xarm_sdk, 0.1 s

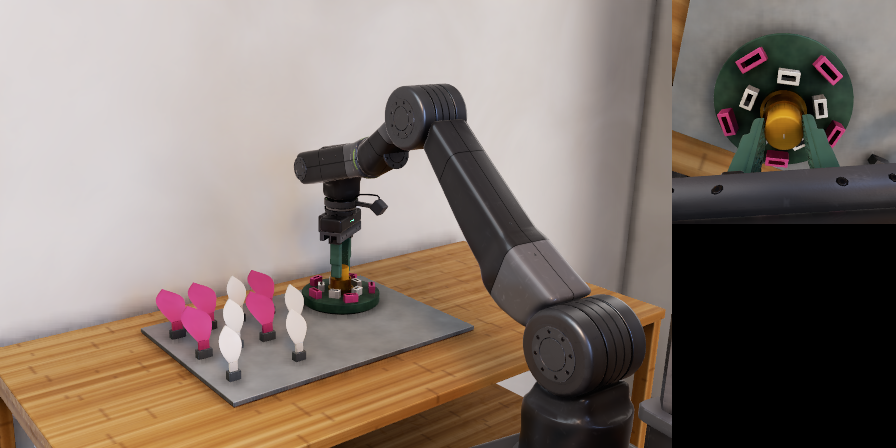R 746 -2 883, 0 -1 -100, -63 78 0, 34. Base. Camera -652 755 1430, 85 -45 -27, -47 -88 1
arm.set_servo_cartesian([746.4, -1.7, 882.7, -179.8, -0.4, -141.2])
arm.set_gripper_position(264)
base.move(0.0, 0.0, 0.0)

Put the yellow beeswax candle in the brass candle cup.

arm.set_servo_cartesian([745.9, -1.8, 877.9, -179.8, -0.4, -141.2])
arm.set_gripper_position(239)
base.move(-0.1, 0.1, 0.0)
